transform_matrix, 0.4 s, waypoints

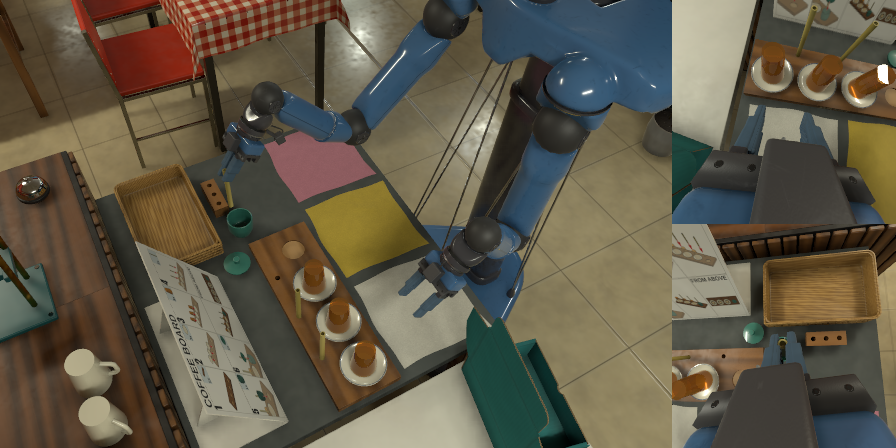R 705 -179 1014, 58 8 -81, 13 -99 0, 11. L 460 304 952, 67 0 -74, 0 -100 0, 51. Base. Camera 949 786 2130, -30 -51 -81, -88 47 3
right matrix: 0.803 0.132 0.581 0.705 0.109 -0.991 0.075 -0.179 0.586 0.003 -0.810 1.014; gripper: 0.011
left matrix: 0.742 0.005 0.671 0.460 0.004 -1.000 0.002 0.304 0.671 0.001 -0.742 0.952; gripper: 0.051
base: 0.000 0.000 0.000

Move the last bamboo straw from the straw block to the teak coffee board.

right matrix: 0.779 0.279 0.561 0.686 0.223 -0.960 0.167 -0.030 0.586 -0.005 -0.811 1.004; gripper: 0.008
left matrix: 0.742 0.003 0.670 0.460 0.004 -1.000 0.000 0.305 0.670 0.002 -0.742 0.952
